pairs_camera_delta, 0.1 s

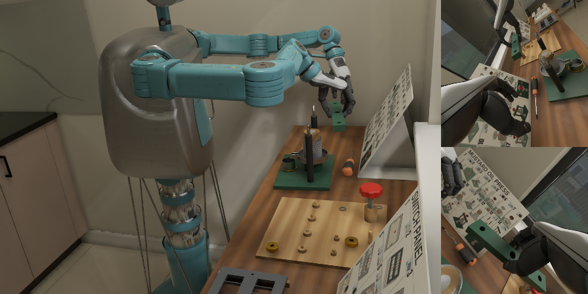R 343 -101 1279, 20 91 37, 96 -11 -24, 26, tips 15 27 124, 24 68 125, 5 68 125. L 418 -173 1515, 12 91 39, -23 -35 91, 58, tips 15 -10 125, 24 -83 125, 7 -83 126. Base. Camera 680, -12 -91 -39

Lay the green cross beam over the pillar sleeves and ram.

R: position x=-35 y=-37 z=+32 rotation rx=+0.2 ry=+3.1 rz=+1.8 grip=-15 thumb thumb_x=+5 thumb_y=+38 thumb_z=-18 index index_x=-3 index_y=-20 index_z=-7 middle middle_x=+0 middle_y=-18 middle_z=-8 | L: position x=-1 y=-1 z=+0 rotation rx=+0.0 ry=+0.0 rz=-0.1 grip=+1 thumb thumb_x=+0 thumb_y=+0 thumb_z=+0 index index_x=+0 index_y=+0 index_z=+0 middle middle_x=+0 middle_y=+0 middle_z=+0 | base forward=+0 left=+0 turn_left=+0.0
